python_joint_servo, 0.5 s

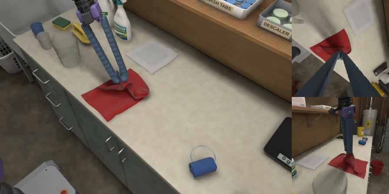R joints 2 39 111 -44 35 -10, 694 -187 119, 4 -40 -92, 70 -64 31, 2. Torso joints 312. Camera 277 -747 882, 43 42 -80, 69 -72 -1
arm.servo_j([0.038, 0.678, 1.937, -0.761, 0.611, -0.175])
arm.gripper.move(0.002)
torso.move(0.312)

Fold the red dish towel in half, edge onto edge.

arm.servo_j([0.015, 0.688, 1.926, -0.797, 0.642, -0.163])
arm.gripper.move(0.000)
